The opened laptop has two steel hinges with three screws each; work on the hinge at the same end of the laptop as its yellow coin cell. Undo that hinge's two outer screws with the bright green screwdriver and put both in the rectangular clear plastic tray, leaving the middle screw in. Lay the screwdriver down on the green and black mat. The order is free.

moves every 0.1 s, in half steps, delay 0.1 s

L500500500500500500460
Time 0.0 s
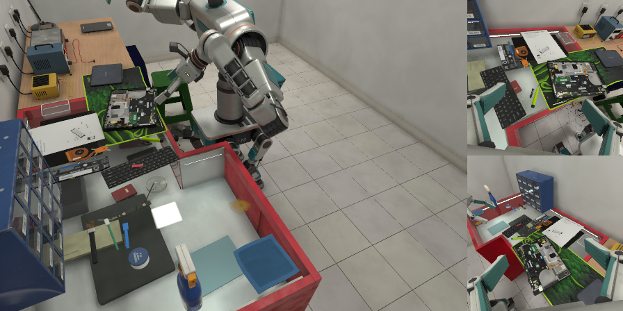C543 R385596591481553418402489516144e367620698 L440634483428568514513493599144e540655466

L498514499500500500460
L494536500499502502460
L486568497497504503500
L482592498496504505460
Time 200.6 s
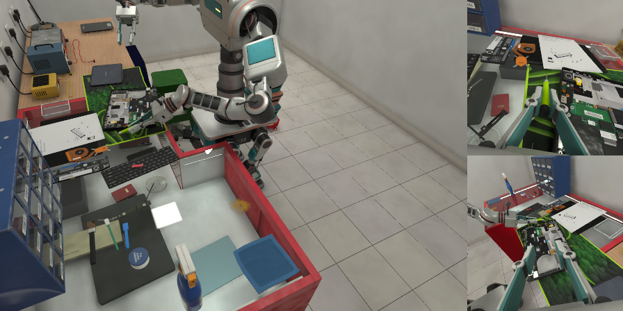C543 R376636596505550414400500495042e391624732 L399689496415547476473500596013e527645472

hold
L504514499
hold
L500500500500500500500
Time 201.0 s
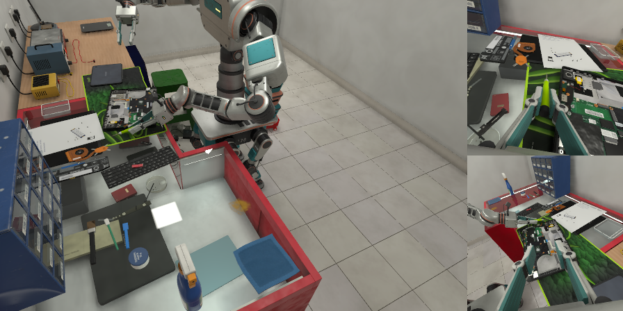C543 R376636596505550414400500495042e391624732 L399690496415547477473500596013e528645472

hold
hold
hold
hold
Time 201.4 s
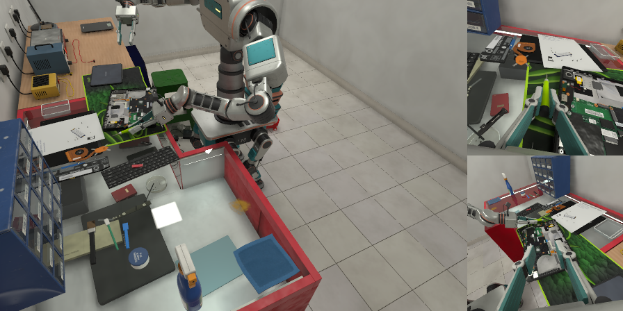C543 R376636596505550414400500495042e391624732 L399690496415547477474500596013e528645472

hold
L500500500500500500510
L500500500500500500508
hold
hold
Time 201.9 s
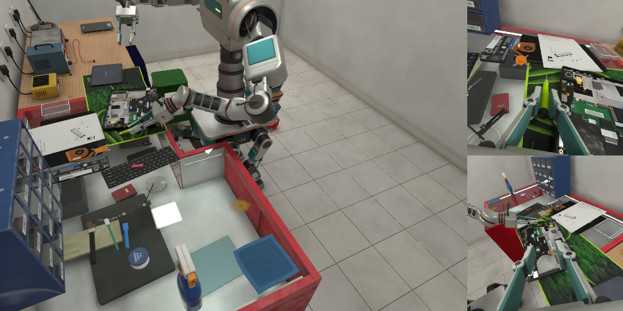C543 R376636596505550414400500495042e391624732 L399690496415547477474500596023e528645472

hold
hold
hold
hold
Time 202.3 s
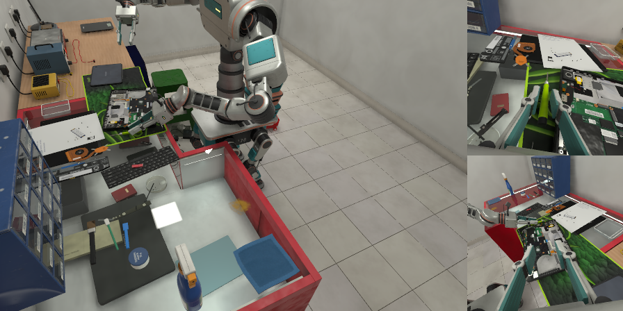C543 R376636596505550414400500495042e391624732 L399690496415547477474500596021e528645472

L500498500
L503490499502498494500
L504478499501498492500
L503460499
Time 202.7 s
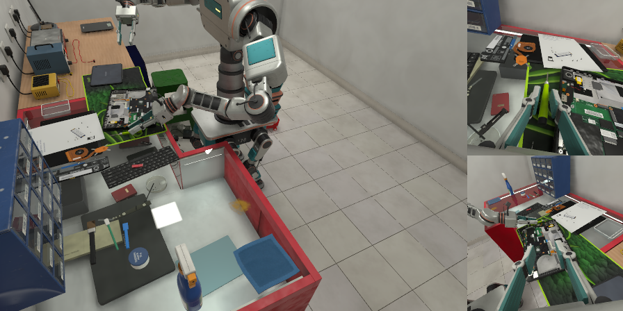C543 R376636596505550414400500495042e391624732 L399689496416548476473500596021e528645472

L503448503501500496533
L507440511506496489500
L515440523509492480500
L523456536513486471500
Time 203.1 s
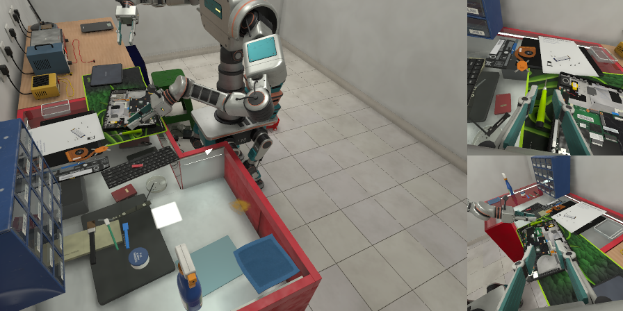C543 R376636596505550414400500495042e391624732 L400681497418552476472499596044e526641470

L529476544515484463500
L534492548517482459500
L534498548518482457500
L534498548518482457500
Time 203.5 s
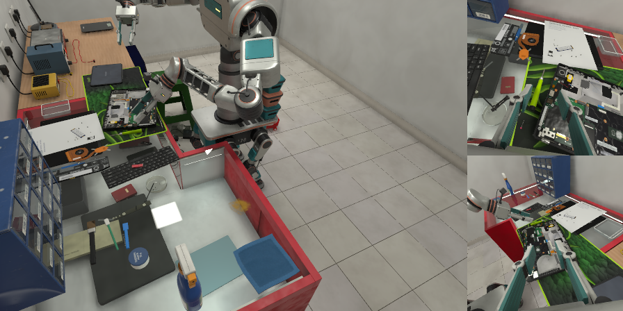C543 R376636596505550414400500495042e391624732 L406676505436572475461498592054e514639470

L534498548519482458500
L532500548519480460500
L531504545516482461500
L524522534512486468500
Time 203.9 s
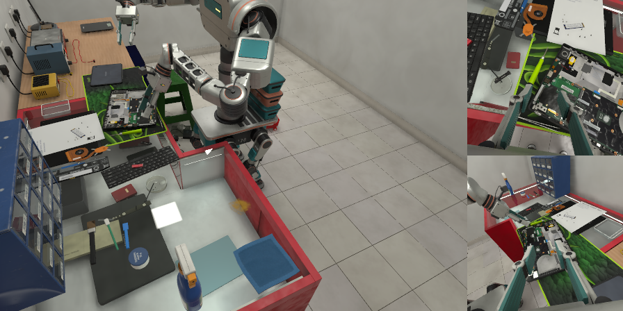C543 R376636596504550414400500495042e391624732 L411676512454586477452498588054e504637471

L517540523508490477500
L510548512
L504542506
L501528503
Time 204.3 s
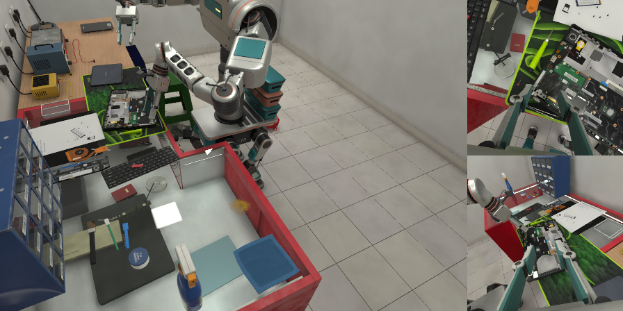C543 R376636596505550414400500495042e391624732 L414682516467592479447500585054e496637473

L500518500
hold
hold
hold
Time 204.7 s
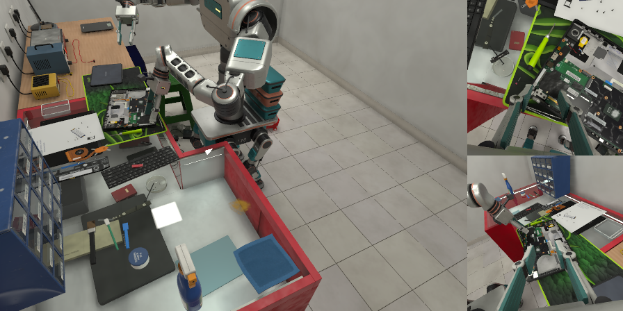C543 R376636596505550414400500495042e391624732 L414685516467592479447500585054e497639474

hold
L500502500500500500460
L499504502500500500460
L497506501500500500460
L497508501503500499479
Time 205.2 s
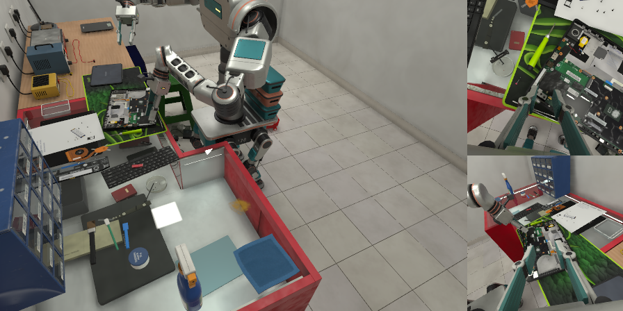C543 R376636596505550414400500495042e391624732 L414685516467592479447500585018e497639474

L498508499
L500508500
L500508500
L500506500
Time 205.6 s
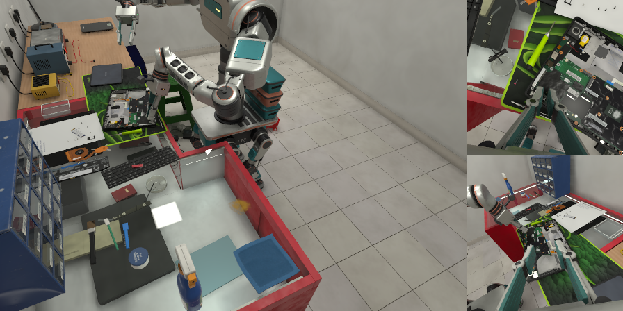C543 R376636596505550414400500495042e391624732 L413686516467592480447500585010e497639474

L500506500
L500504500
L500504500
L500504500
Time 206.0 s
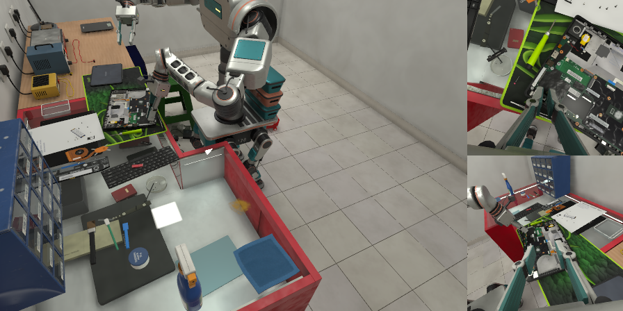C543 R376636596505550414400500495042e391624732 L413687516467592480447500585010e498640475

L500504500
L500504500
L500504500
L500506500
hold
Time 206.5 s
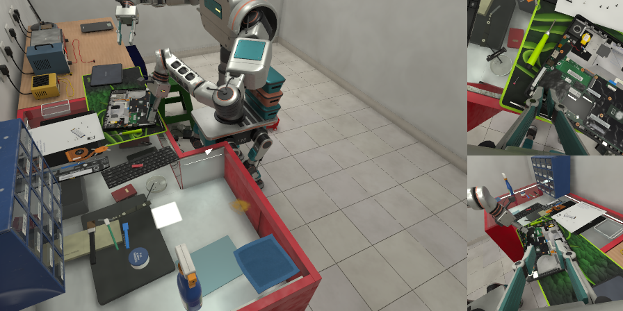C543 R376636596505550414400500495042e391624732 L413688516467592480447500585010e498640475

L500500500
hold
hold
hold
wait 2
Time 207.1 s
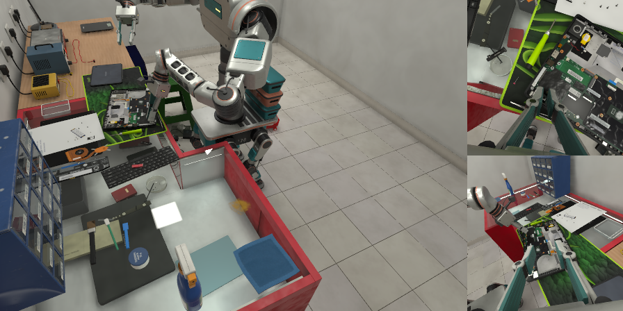C543 R376636596505550414400500495042e391624732 L413688516467592480447500585010e498640475

hold
L500502500500500500490
hold
hold
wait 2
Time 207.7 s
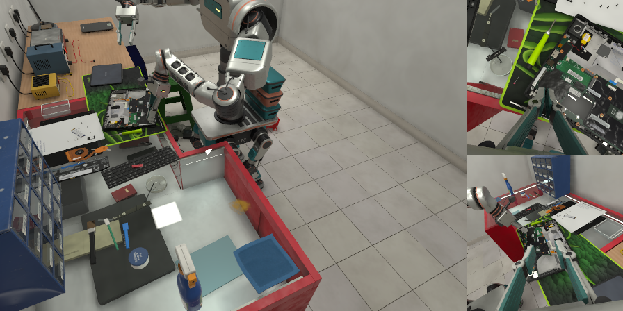C543 R376636596505550414400500495042e391624732 L413688516467592480447500585003e498640475

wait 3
L500500500
hold
L500498500
L500496500
L500494500
L500492500
L500492500
L498492499
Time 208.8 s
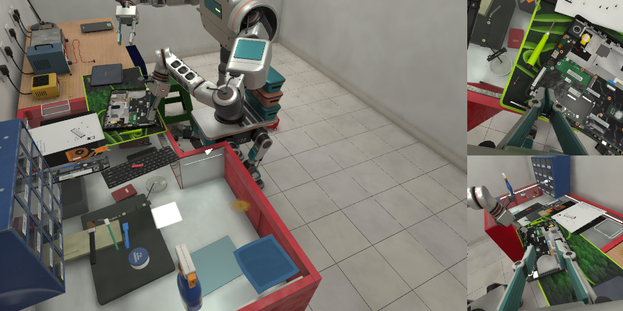C543 R376636596505550414400500495042e391624732 L413687516467592480447500585003e498640474

L493494502
L486494503
L477494504
L468494506
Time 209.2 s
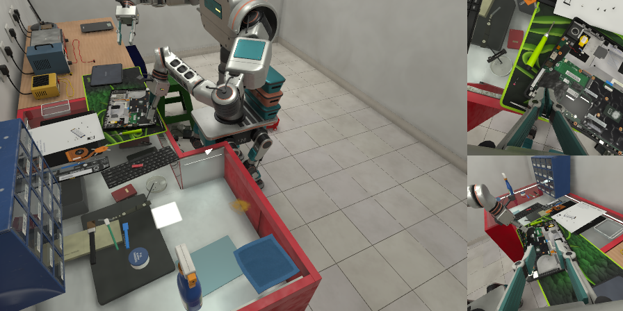C543 R376636596505550414400500495042e391624732 L412686516467592480447499585003e497639475

L457490506
L447488511499500502500
L436482513499502504500
L424478515498504506500
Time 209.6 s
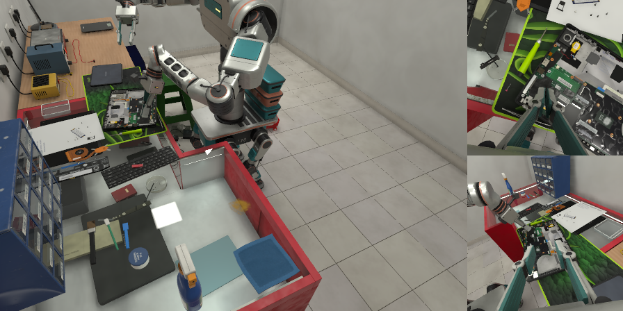C543 R376636596504550414400500495042e391624732 L406685517467592480447500585003e491639477

L404470518496508511500
L386468522495512515500
L372470524493516521500
L365476526493520525500
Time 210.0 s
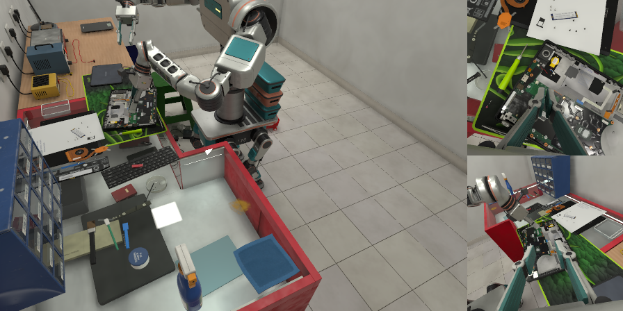C543 R376636596504550414400500495042e391624732 L388680521461590480451499587003e477639485

L361486526492522529500
L359494526490524533500
L358500527488526534500
L360504528488526534500
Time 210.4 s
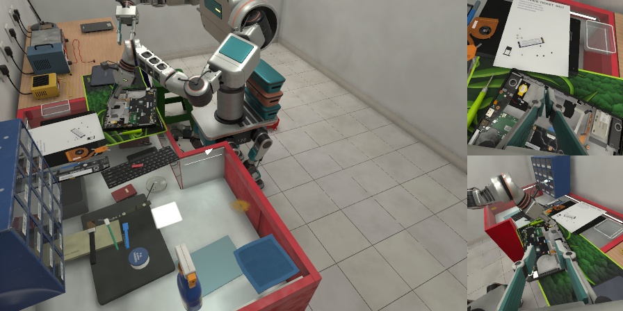C543 R376636596504550414400500495042e391624732 L367677525448583481461497592003e470640492

L360504528490526535500
L361502526490526535500
L361502526490526535500
L363504527490526535500
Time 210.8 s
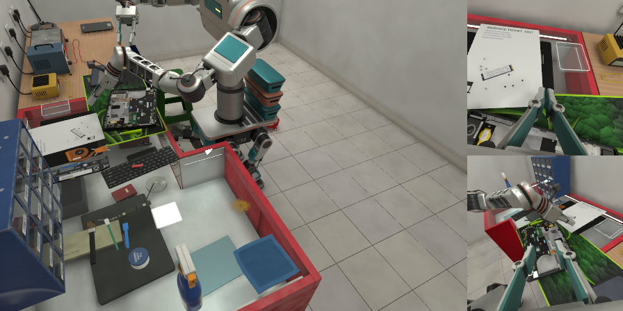C543 R376636596504550414400500495042e391624732 L343678530432571485476497597003e462641500

L376506525492524529500
L393510521491520524500
L411514517494514517500
L424522515
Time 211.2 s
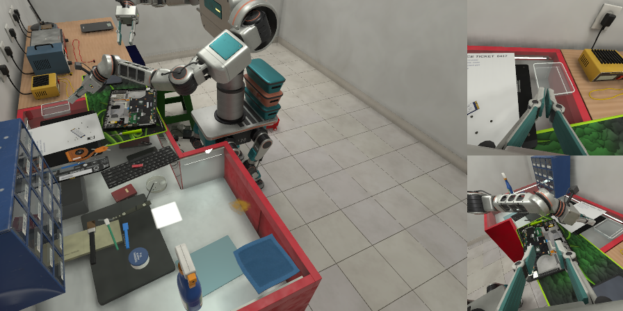C543 R376636596504550414400500495042e391624732 L321679534419559492490499599003e454639511

L436526513500504506500
L449526511
L468518506499500502500
L485508501
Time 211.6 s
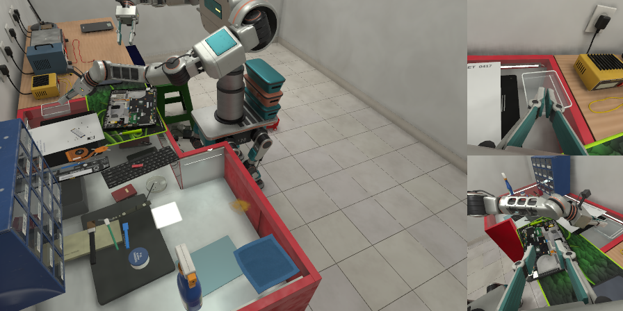C543 R376636596504550414400500495042e391624732 L309683537416555495494500600003e446635524

hold
hold
hold
hold
hold
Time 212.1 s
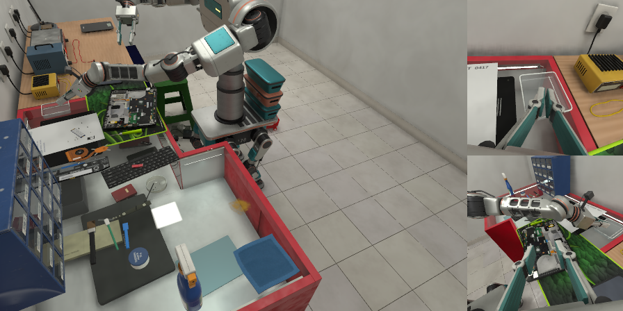C543 R376636596505550414400500495042e391624732 L307684537416554494493500600003e444634528

hold
L501502498
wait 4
Le498488493
hold
L496506499e492482504
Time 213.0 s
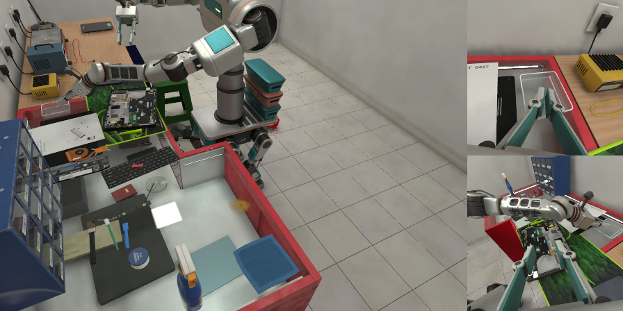C543 R376636596505550414400500495042e391624732 L308684537416554494493501600003e444634527

L491514497
L486520497
L488524498
L492520499
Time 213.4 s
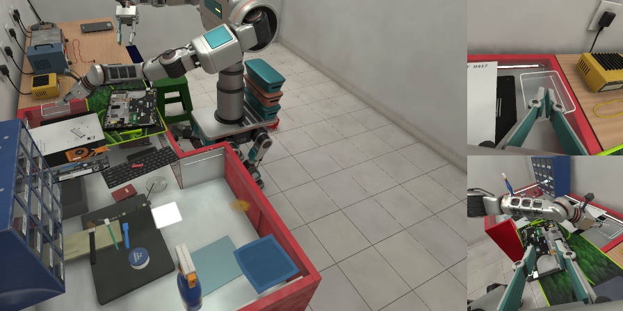C543 R376636596505550414400500495042e391624732 L306687536416554494494500600003e443632530

L496518499
L499516497
L500516500
L500514500
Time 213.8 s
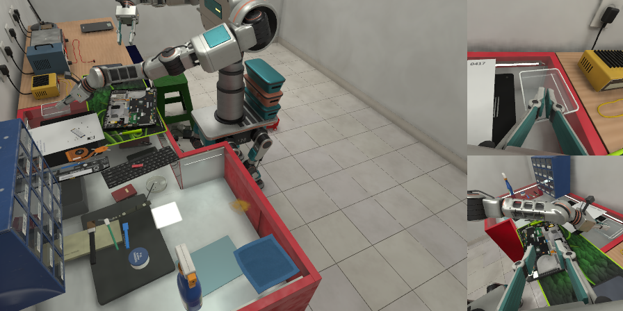C543 R376636596505550414400500495042e391624732 L305690536416554494493500600003e441632536

L500508500502500501510
L500502500500500500509
hold
L500500500500500500500
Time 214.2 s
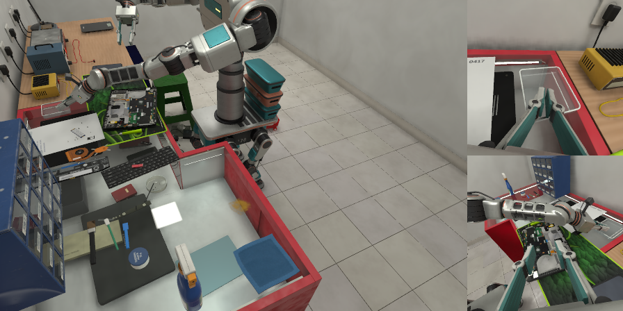C543 R376636596505550414400500495042e391624732 L305691536416554494493500600008e441632538

hold
hold
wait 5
L497500501
hold
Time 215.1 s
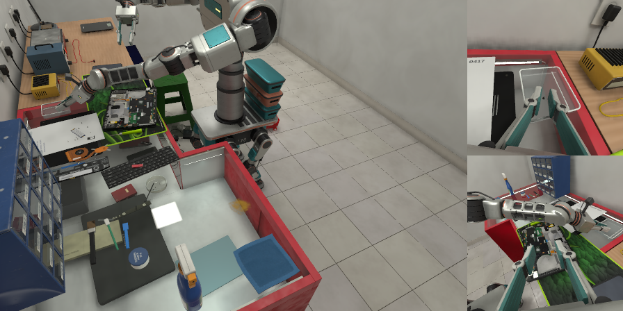C543 R376636596505550414400500495042e391624732 L305691536416554494493500600015e441632538

hold
hold
hold
L501486498
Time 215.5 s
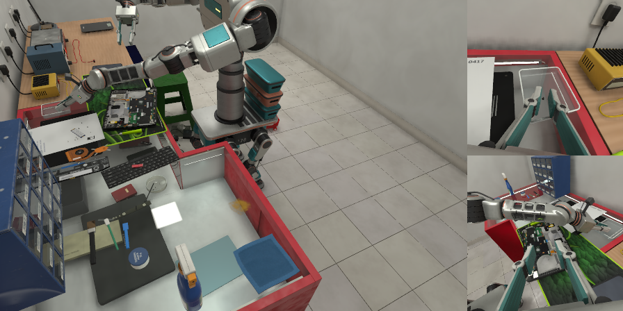C543 R376636596505550414400500495042e391624732 L305691536416554495493500600015e441632539

L502472501
L509454499
L521446501501500498539
L544440497501502496500
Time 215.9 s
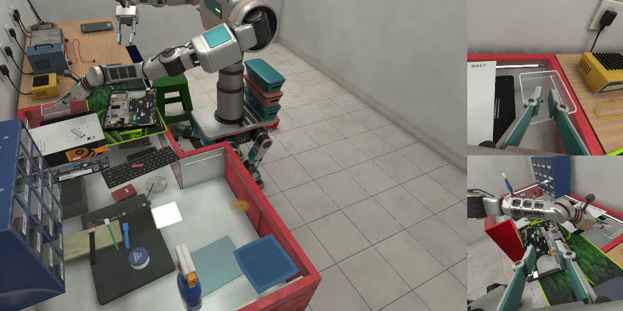C543 R376636596505550414400500495042e391624732 L306686536416554494493500600015e442631533

L564438493500502494500
L591450484500504489500
L610470478500506483500
L625488473499508478500
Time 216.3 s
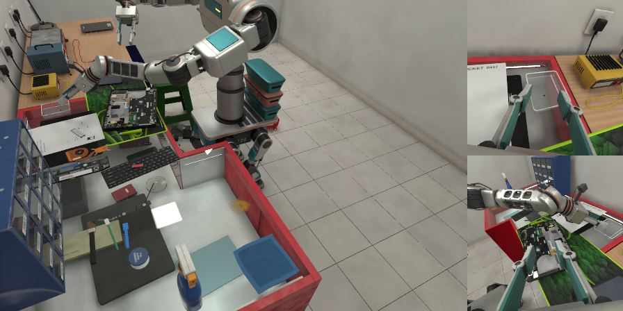C543 R376636596505550414400500495042e391624732 L317677535418558495494501600054e449631514

L629498472501510475500
L631500473499510474500
L631500473499510474500e570470413
L631502473499510474500
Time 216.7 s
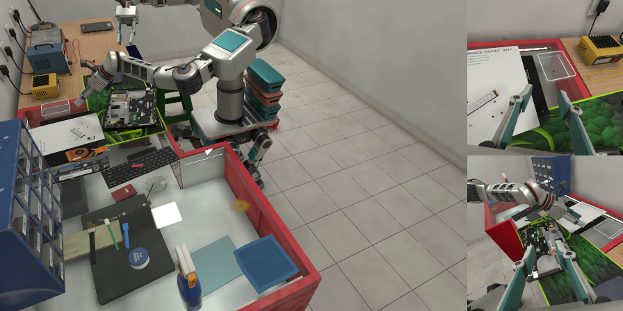C543 R376636596505550414400500495042e391624732 L339676530426568498499502600054e461630495

L630502470501510475500
L630502470501510473500
L630502470499510472500
L632502471499508472500
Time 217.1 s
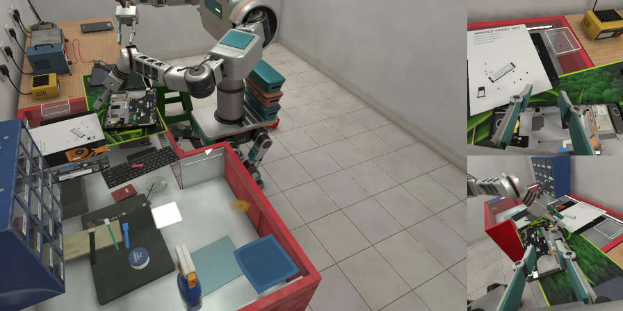C543 R376636596505550414400500495042e391624732 L361675524436577501505502600054e474625481

L632502471499508474500
L632500471501508475500
L632500471501510475500
L631500473501510473500
